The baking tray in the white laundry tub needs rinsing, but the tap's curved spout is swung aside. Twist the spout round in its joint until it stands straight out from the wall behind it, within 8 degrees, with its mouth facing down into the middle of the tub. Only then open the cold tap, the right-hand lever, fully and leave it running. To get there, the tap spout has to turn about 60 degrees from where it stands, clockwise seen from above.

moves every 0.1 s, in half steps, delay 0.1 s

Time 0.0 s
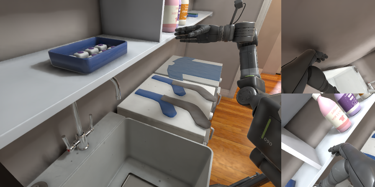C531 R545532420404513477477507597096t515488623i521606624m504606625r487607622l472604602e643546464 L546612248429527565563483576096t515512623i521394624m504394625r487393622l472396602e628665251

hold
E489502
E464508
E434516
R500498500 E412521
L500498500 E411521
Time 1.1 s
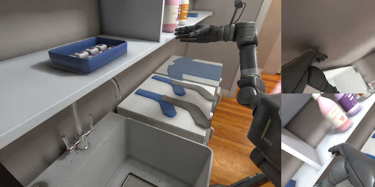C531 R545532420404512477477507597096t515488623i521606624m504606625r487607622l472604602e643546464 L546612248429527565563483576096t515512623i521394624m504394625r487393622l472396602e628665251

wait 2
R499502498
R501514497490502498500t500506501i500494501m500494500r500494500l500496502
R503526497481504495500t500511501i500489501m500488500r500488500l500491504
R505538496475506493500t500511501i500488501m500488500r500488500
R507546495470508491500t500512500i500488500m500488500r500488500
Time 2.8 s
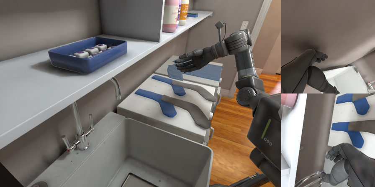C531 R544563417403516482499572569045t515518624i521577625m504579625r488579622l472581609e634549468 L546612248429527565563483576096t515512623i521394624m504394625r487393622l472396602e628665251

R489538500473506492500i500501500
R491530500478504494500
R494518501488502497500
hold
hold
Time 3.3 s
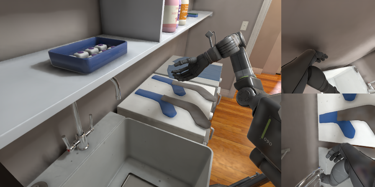C531 R541572418403517483506584553047t515516624i521578625m504578625r488579622l472581609e631553470 L546612248429527565563483576096t515512623i521394624m504394625r487393622l472396602e628665251

hold
hold
hold
R500496500
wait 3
R500498500
R499498503496502502500
R496496511490506502500
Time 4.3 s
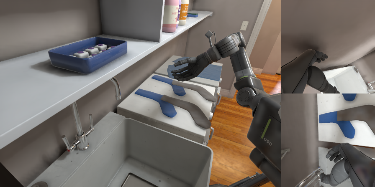C531 R541571418403518483506584554047t515516624i521578625m504578625r488579622l472581609e631553470 L546612248429527565563483576096t515512623i521394624m504394625r487393622l472396602e628665251

R493496518482508504500e505516511
R490498526476512506500e509524516
R489498533469514509500e511532519
R486500539463516510500e512538523
R484500542458518510500e510542524
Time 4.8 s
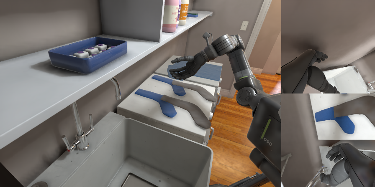C531 R539571423401510489506593537047t515516624i521578625m504578625r488579622l472581609e633558473 L546612248429527565563482576096t515512623i521394624m504394625r487393622l472396602e628665251

R478506545452520510500e504550524
R474510544447522508500e501556526
R471514543442522508500e498560525
R467520539440520509500e493564523
R463524530438518508500e485566520
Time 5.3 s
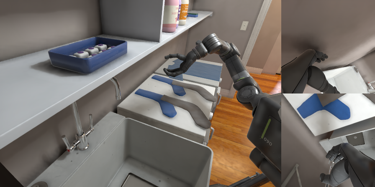C531 R532573437400500508499599485047t515516624i521578625m504578625r488579622l472581609e633576481 L546612248429527565563483576096t515512623i521394624m504394625r487393622l472396602e628665251

R458530519437518506500e474564516
R452532506436516504500e466564513
R447530493435512502500e458560508 L499500498
R445530480439510501500e453554503
R443528466443508499500e447546499
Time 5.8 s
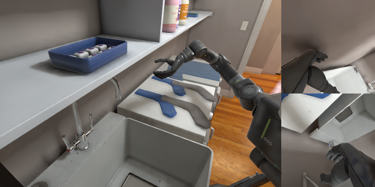C531 R519582440402505520490573432047t515516624i521578625m504578625r488579622l472581609e623592484 L546612248429527565563483576096t515512623i521394624m504394625r487393622l472396602e628665251

R445524454446504497500e443534495
R445520445450502496500e441526489
R448514436454500494500e439518485 Le501500502
R452508431458498494500e440510483
R454500424461498495500e440500483
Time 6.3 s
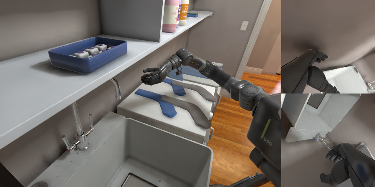C531 R505588427403518518489536407047t515516624i521578625m504578625r488579622l472581609e607599481 L546612248429527565563483576096t515512623i521394624m504394625r487393622l472396602e628665251

R460502424466498493500e443494479
R468496431473498494500e453488482
R475494439479496496500e461484482
R480492445481496497500e466482482
R484492453485498496500e471480484
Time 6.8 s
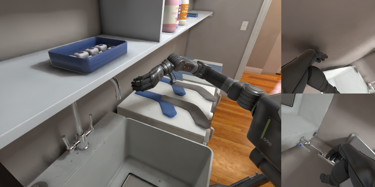C531 R494588408404527510493509401047t515516624i521578625m504578625r488579622l472581609e595595475 L545612248429527565563483576096t515512623i521394624m504394625r487393622l472396602e628665251

R487492460489498496500e473480483
R489492465490498498500e479484487
R493494475e484490489
R497494484496500500500e490492493
hold
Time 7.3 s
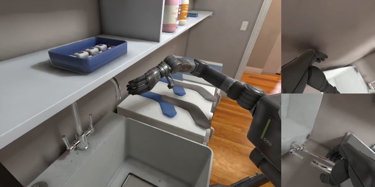C531 R491587399405531506494501400047t515516624i521578625m504578625r488579622l472581609e590592472 L545612248429527565563482576096t515512623i521394624m504394625r487393622l472396602e628666251

R503498497
hold
R502498499
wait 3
R504498500
hold
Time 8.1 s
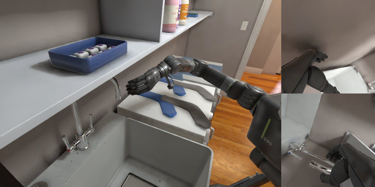C531 R491587398405531506494500400047t515516624i521578625m504578625r488579622l472581609e589591472 L545612248429527565563482576096t515512623i521394624m504394625r487393622l472396602e628665252

R504496500
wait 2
R485502496t500501500i500499500m500499500r500499500l500498500
R469506494500498500500t500503500i500498500r500497500l500497500
R458510494t501513498i500493499m500497499
R455510498t500503500i500498500m500499500
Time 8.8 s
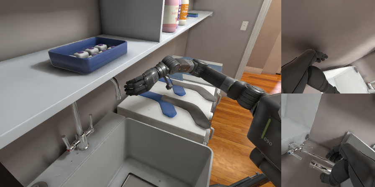C531 R488588398405531505495500400046t515517624i521577625m504578625r488578622l472579609e587591471 L546612248429527565563483576096t515512623i521394624m504394625r487393622l472396602e628665252

R457512501t500511498i500494499m500496499
R464510503t499495501i500502501m500499501
R475506502
R484504503
R492500501i500501500
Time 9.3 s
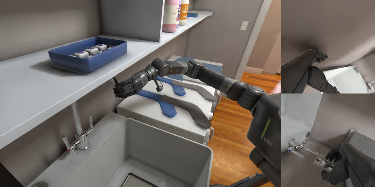C531 R476591398405531505495500400039t515520624i521575626m504575625r488576622l472578609e581592466 L545612248429527565563482576096t515512623i521394624m504394625r487393622l472396602e628665251

hold
hold
hold
R502498499t500505500i500494500m500494500r500495500l500494500
hold
Ri500494500m500494500r500495500l500495500
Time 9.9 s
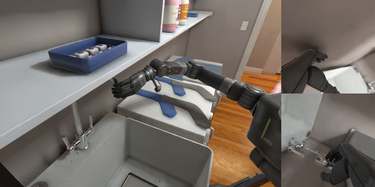C531 R475592398405531505495500400033t515522624i521571626m504571626r488573622l472574609e581592466 L545612248429527565563483576096t515512623i521394624m504394625r487393622l472396602e628665251

Rt500504500i500494500m500494500r500495500l500495500
Rt500504500i500494500m500494500r500495500l500495500
Rt500504500i500493500m500494500r500495500l500495500
Rt500504500i500493500m500494500r500495500l501500500
Rt500504500i500498499m500494499r500495500l500501500
